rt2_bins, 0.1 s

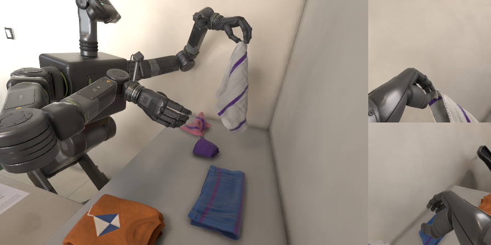R 466 -34 1091, 62 69 -38, 74 -67 0, 40, tips 15 19 124, 21 74 126, 4 74 126, -13 75 122, -28 76 109. L 540 294 1303, 63 -14 -77, -75 17 -64, 0, tips 15 -43 122, 21 -59 125, 4 -59 126, -13 -53 122, -27 -54 109. Base. Camera 715 -563 1304, -38 83 -40, 89 45 9

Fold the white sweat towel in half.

0 128 128 128 128 128 128 149 128 128 128 128 128 128 128 128 128 128 128 128 128 128 128 129 126 128 128 128 132 255 128 128 128 128 128 128 128 128 128 128 128 128 128 128 128 128 128 128
